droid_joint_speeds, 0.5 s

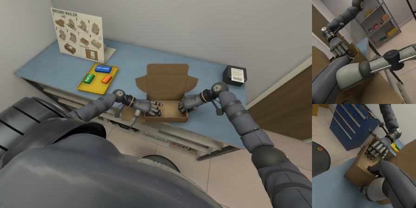R joints 43 13 -55 69 82 -81 -82, 466 9 830, -4 7 -100, -49 87 8, 4, tips 15 44 122, 21 62 124, 4 62 124, -12 62 120, -27 63 109. L joints -7 42 -18 94 103 -58 -91, 369 192 791, 9 -41 -91, -18 89 -42, 86, tips 122 -2 32, 27 -101 124, 6 -104 124, -12 -99 122, -40 -123 85. Torso joints 770. Base. Head 26 60. Camera 109 28 1465, 45 22 -87, 44 -90 0

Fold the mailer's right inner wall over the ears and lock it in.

[0.00, 0.00, 0.00, 0.00, 0.00, 0.00, 0.00, 1.00, 0.002, 0.012, -0.009, 0.000, -0.009, -0.005, 0.000, -0.007, -0.003, 0.001, -0.005, -0.001, 0.000, -0.005, 0.000, 0.00, 0.00, 0.00, 0.00, 0.00, 0.00, 0.00, 0.26, 0.000, 0.000, 0.000, -0.027, 0.003, -0.001, -0.004, -0.005, 0.002, 0.000, 0.000, 0.000, 0.000, 0.000, 0.000, 0.000, 0.000, 0.000, 0.000, 0.00, 0.00]
